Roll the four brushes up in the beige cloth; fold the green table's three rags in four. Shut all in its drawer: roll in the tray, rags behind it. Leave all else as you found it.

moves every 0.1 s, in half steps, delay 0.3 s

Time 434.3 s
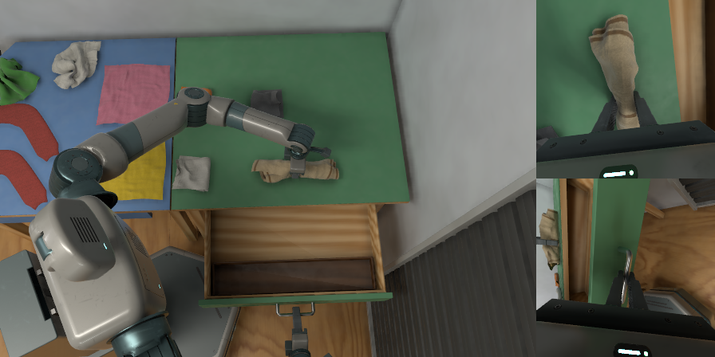C570 R523908278497561579503579439012e467839168 L522881394500600500493500400035e441812418

hold
L499498502500500500495
hold
L497498501501500498495
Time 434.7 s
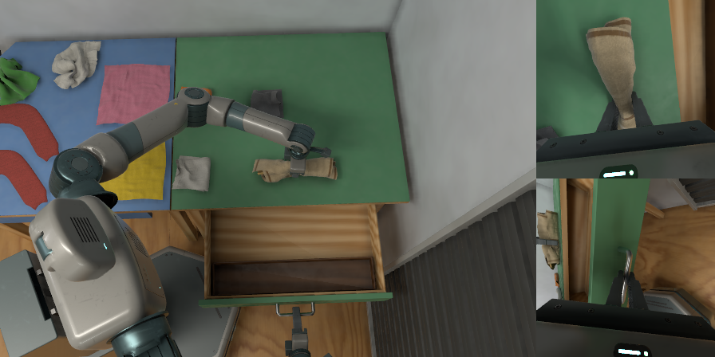C570 R523908278497561579503579439012e467839168 L522881393500600500493500400026e441812418

L498498499
L497500501500500500495
hold
L497498501500500500495
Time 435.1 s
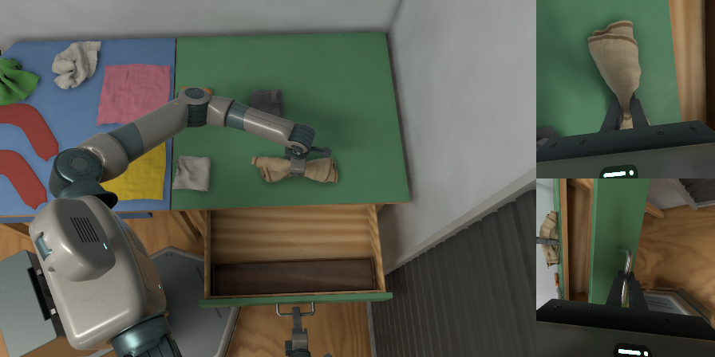C570 R523908278497561579503579439012e467839168 L522881394500600500493500400019e441812418

hold
hold
hold
hold
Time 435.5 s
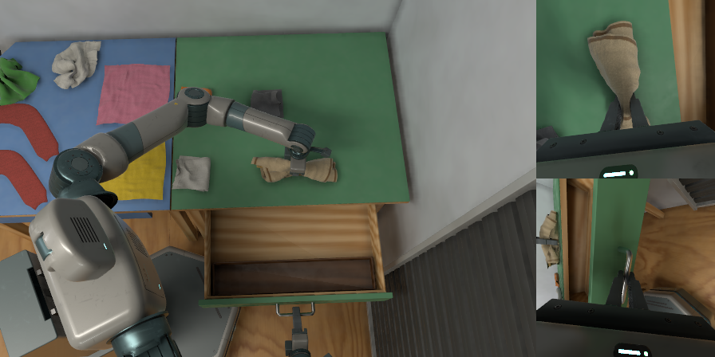C570 R523908278497561579503579439012e467839168 L522881394500600500493500400018e441812418

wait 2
L498494499
L498488499
L499482497
L498478496
L499476494
